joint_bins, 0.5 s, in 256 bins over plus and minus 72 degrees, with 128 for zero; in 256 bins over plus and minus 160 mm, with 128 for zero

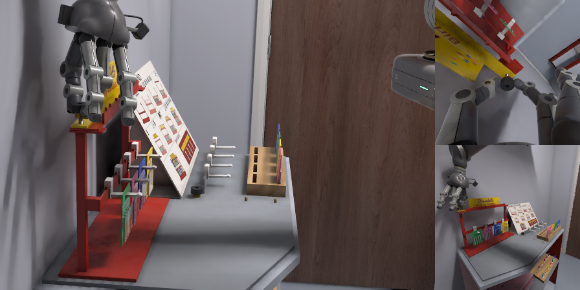R joints 5 53 27 62 -39 68 -117, 805 144 323, 19 11 -98, -47 88 1, 24, tips 0 -25 176, 30 102 173, 0 22 178, -30 102 172. Torso joints 922. Base. Camera 775 1270 564, -17 -95 -27, -99 17 4

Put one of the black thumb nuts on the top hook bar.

128 129 128 129 128 127 129 14 128 128 128 128 128 128 128 128 128 128 128 128 128 128 128 128
